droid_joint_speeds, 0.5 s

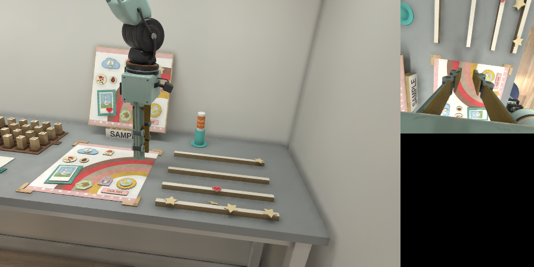R joints 44 37 112 2 31 47, 546 -486 78, 1 2 -100, -100 3 0, 38. Torso joints 121. Camera -198 -687 464, 92 3 -39, 6 -99 8

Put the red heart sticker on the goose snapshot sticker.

[0.29, 0.11, -0.28, 0.00, 0.17, -0.29, 0.78, 0.000]
